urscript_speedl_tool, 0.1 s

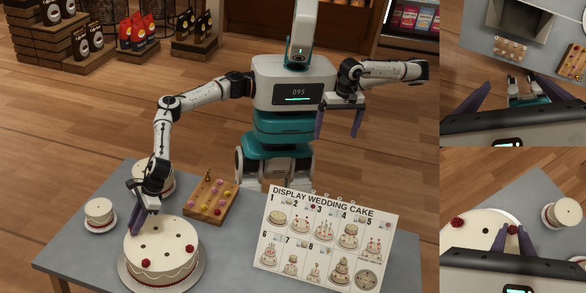R -257 1059 968, -39 91 -17, -41 -1 91, 28. L 452 812 1221, 0 100 0, -99 0 -11, 128. Base. Camera 1979, 2 59 81, 100 -4 0

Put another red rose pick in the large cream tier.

speedl(in_tool([0.003, 0.000, 0.003, 0.00, 0.00, 0.00]), a=5) # right
rq_move(215) # right
speedl(in_tool([0.000, 0.000, 0.000, 0.00, 0.00, 0.00]), a=5) # left
rq_move(0) # left
set_base([0.000, 0.000, 0.00])
